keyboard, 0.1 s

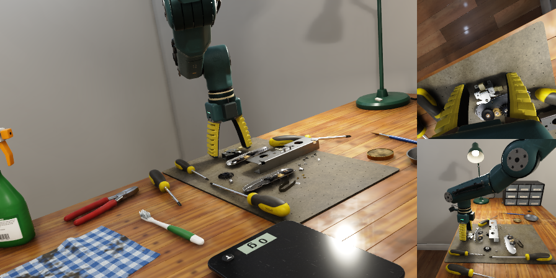R 0 340 1063, 0 100 0, 92 0 39, 73. Camera 356, -5 27 96, 99 17 0

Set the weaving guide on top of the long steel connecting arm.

> x22
